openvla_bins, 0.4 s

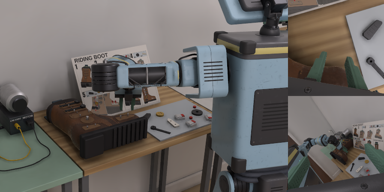R 553 -328 1939, -99 8 -12, -13 -8 99, 110. L -75 47 1932, -8 74 67, 99 0 12, 37. Base. Camera 978, 5 -91 -42

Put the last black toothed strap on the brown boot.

128 128 128 128 128 128 255 179 143 140 133 41 89 86 128 128 128
